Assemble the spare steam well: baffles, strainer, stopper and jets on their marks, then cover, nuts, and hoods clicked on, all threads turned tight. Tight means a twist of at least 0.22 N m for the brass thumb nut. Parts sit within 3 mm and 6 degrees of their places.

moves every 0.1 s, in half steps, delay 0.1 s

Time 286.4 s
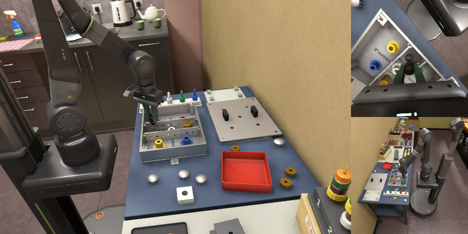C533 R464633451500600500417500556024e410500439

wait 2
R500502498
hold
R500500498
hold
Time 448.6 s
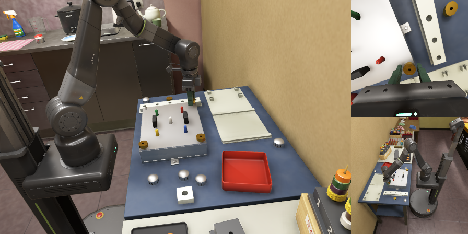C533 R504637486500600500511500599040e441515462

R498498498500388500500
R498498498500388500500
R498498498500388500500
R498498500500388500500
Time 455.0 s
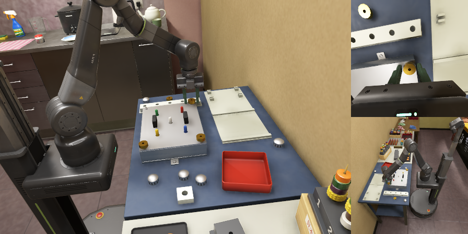C533 R504637486500600500600500500041e441515462

R498498498500388500500
R498498498500388500500
R498498498500388500500
R498498500500388500500
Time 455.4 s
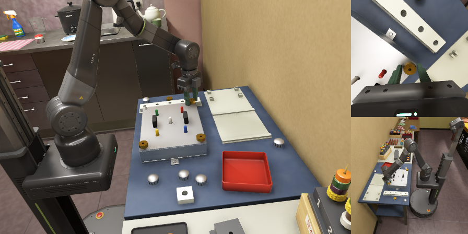C533 R504637486500600500559500581041e441515462

R498498500500388500500
R498498498500388500500
R498498498500388500500
R498500498500388500500
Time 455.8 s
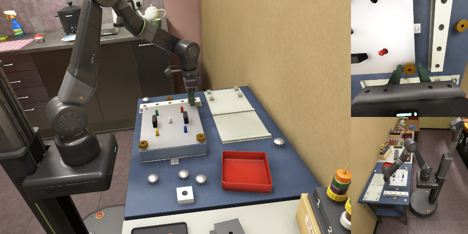C533 R504637486500600500480500598041e441515462

R498500500500388500500
R498498498500388500500
R498498498500388500500
R498498498500388500500
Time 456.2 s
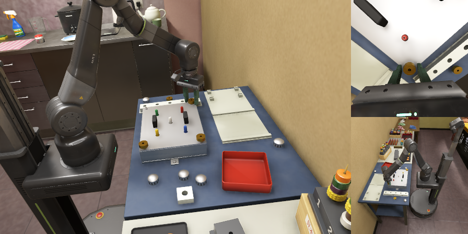C533 R504637486500600500414500551041e441515462

R498498500500388500500
R498498500500390500500
R498500498500388500500
R498500498500388500500
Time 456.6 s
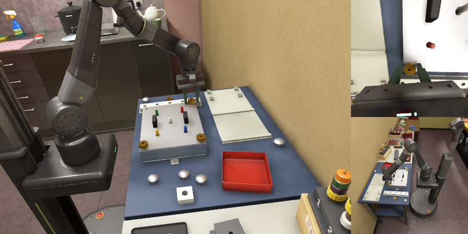C533 R504637486500600500404500471041e441515462

R498498498500388500500
R498498498500388500500
R498498498502388500500
R498498500502388500500
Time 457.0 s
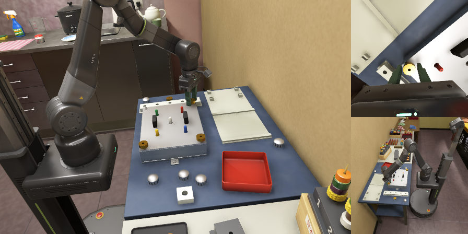C533 R504637486500600500457499410041e441515463

R498498500500388498500
R498500498500396498460
R496500497500432500500
R498498498500470500500
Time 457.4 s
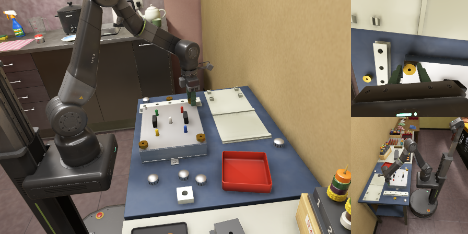C533 R504637486500600500532500405041e441515463

hold
hold
hold
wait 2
R498498498500544500500
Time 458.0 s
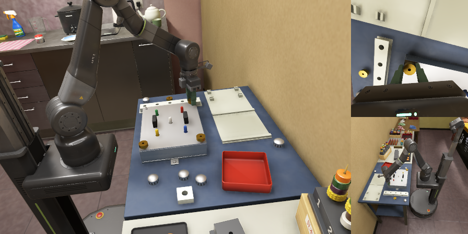C533 R504637486500600500539500408032e441515463

R498498498500588500500
R498498498500604500500
R498498498500606500500
R498498498500606500500
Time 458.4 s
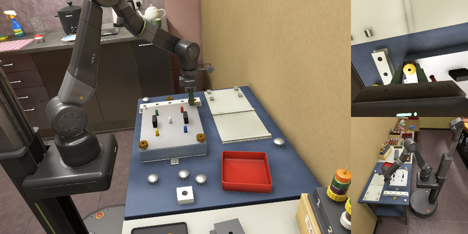C533 R504637486500600500489500401032e441515463

R498498498500606500500
R498498498500606500500
R498498498500606500500
R498498498500606500500
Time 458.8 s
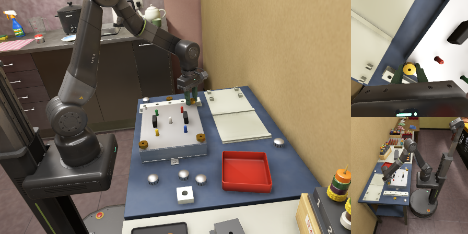C533 R504637486500600500422500438032e441515463

R498498498500606500500
R498498498500606500500
R498498498500606500500
R498498498500606500500
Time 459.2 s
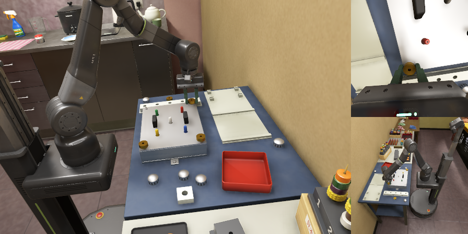C533 R504637486500600500401500512032e441515463

R498498498500606500500
R498498498500608500500
R498498498500608500500
R498498498500606500500
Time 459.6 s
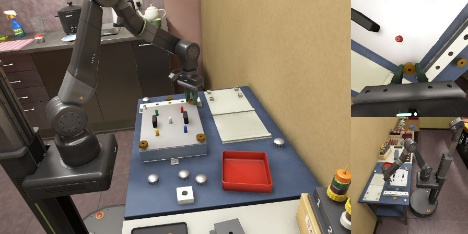C533 R504637486500600500439500579032e441515463

R498498498500606500500
R498496498500606500500
R498496498500606500500
R498496498500606500500
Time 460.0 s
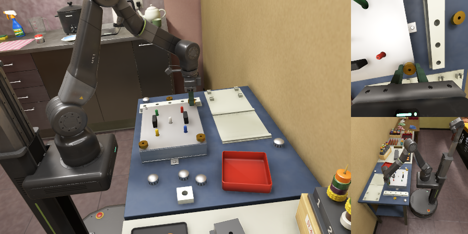C533 R504637486500600500513500599032e441515463

R498496498500606500500
R498496498500606500500
R498496498500606500500
R498496498500606500500
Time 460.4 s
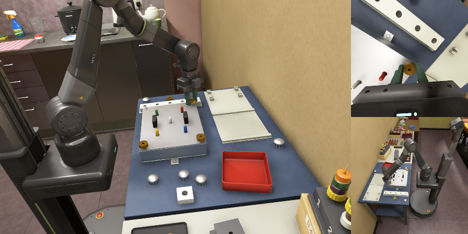C533 R504637486500600500580500560032e441515463

R498496498500606500500
R498496498500606500500
R498496498500600500500
R498496498500564500500
